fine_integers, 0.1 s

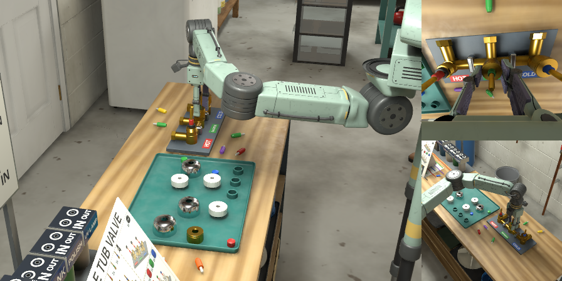R 773 -153 82, 0 0 -100, 6 -100 0, 37. Camera 205 1430 869, 28 -84 -47, -95 -32 1
77301,-15282,8165,31388,865,-24,3731

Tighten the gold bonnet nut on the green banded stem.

77395,-15221,8164,30732,-6462,-30,116
